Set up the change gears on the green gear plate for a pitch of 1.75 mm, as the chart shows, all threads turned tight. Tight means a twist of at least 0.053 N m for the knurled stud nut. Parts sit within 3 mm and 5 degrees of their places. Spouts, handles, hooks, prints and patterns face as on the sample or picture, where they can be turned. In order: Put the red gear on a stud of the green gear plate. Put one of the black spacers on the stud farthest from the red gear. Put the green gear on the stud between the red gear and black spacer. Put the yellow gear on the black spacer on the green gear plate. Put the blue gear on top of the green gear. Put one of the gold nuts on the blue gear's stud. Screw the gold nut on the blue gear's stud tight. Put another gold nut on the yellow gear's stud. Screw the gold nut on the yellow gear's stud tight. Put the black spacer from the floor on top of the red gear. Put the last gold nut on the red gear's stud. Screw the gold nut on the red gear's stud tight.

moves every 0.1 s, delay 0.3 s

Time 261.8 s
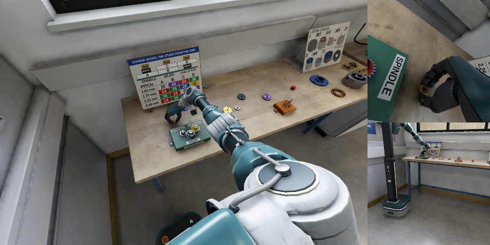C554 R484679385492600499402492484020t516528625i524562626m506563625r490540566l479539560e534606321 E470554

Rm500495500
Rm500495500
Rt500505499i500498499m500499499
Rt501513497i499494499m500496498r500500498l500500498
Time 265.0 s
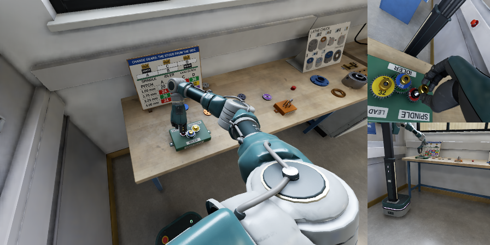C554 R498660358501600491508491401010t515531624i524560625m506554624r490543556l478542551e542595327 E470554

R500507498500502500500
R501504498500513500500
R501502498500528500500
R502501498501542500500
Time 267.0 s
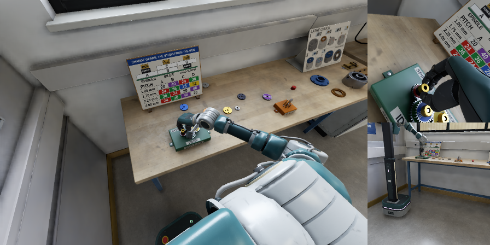C554 R499664358491600504429491570011t515533624i523561626m507556626r490543556l478542551e586607290 E470554

R495502492498557500500
R493502493498557500500e423523491
R493501494498557500500e436509513
R493501495499557500500t502517494e438501521
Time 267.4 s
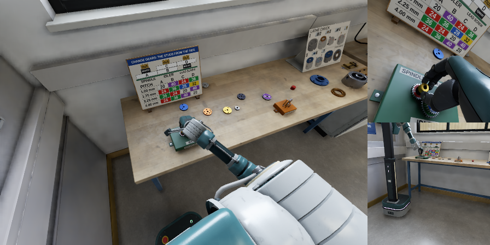C554 R499664358495599509494491599011t515534623i524562626m507557626r490543556l478542551e564629273 E470554

R493501496499557500500e433495520
R493500497499556500500e432489520
R493499499499554501500e432483519
R494499500500552501500e424475514
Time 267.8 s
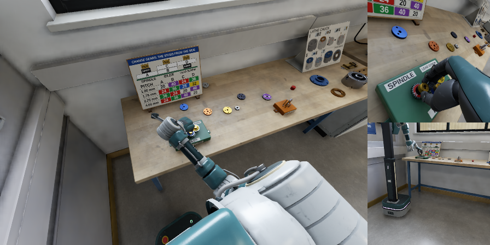C554 R499665357503600509570492571010t515534623i524562626m508557626r490543556l478542551e536634275 E470554

R495499500500549500500e423466514
R495499500499547500500e433458522
R496499500499547500500e449453532
R497499500500547500500e464452538
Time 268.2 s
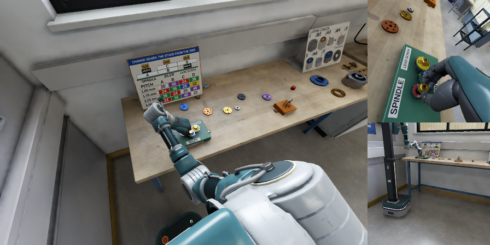C554 R499665358508600504600492499011t515534624i524562626m508557626r490543556l478542551e507628282 E470554

R497499500500545500500e479455540
R497498500500542500500t503519493e492462538
R497498499500533500500
R497498498500518501500e502486516
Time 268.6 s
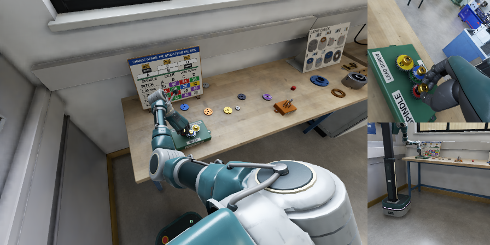C554 R500665358509600498576492435010t515533624i524561626m508556626r490543556l478542551e485610294 E470554

hold
Rt501518494i498489496m498492496
Rt501520493i498487496m498492496
R499499498t500511497i499493498m499496498
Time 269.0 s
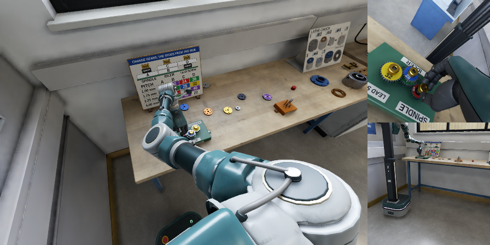C554 R499665358507600494539492408010t516533624i524561626m508555626r490543556l478542551e483599304 E470554

R500498498t500501500i500499500m501501501
R501497497t500499500i499501500m501504502
R503497497t500498500i499501500m501504501
R504497498500494499500t500498499i499502499m501504500
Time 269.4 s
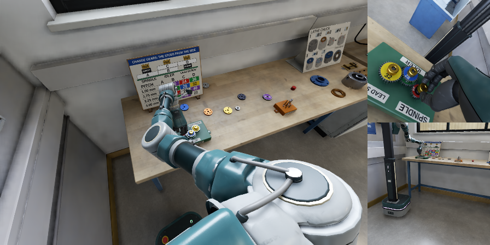C554 R499665358506600494538492408009t516533624i524562626m506551624r490543556l478542551e483599304 E470554

R503497498500482499500i500503500m501504500e498510489
R501497498501468500500t501494500i500507500m500513500r500499502l500499501e499522476
R501497498501457500500t500493500i500505500m500515499r500498506l501498505e508535465
R500497498500450500500m499512499r500499504l500499504e520543460
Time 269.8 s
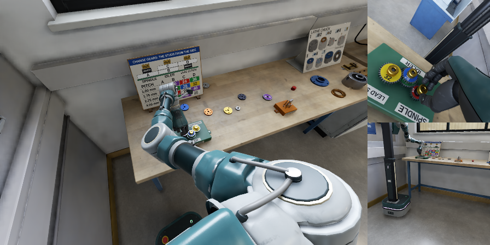C554 R500665357506600494541492409016t516528624i523563626m507556625r490543556l478542551e483599304 E470554

R500499498500448500500t499500500m499503500r500497504l500499503e534547461
R499499498500447500500t499503501r500498504l500500502e549546467
R499499498500447500500i500499500m499498501e565542476
R499499498500447500500t500502500l501500502e578534487
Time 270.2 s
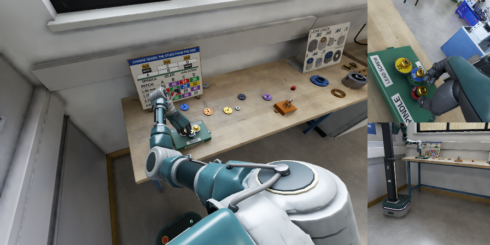C554 R501663358509600499584492447032t516522624i523569626m507570624r490541560l478540555e486613290 E470554

R499500498500447500500m500499500r500500502e577524490
R499500498500447500500l501500502
R499499499500447500500r500501502e568507490
R500499500500447500500
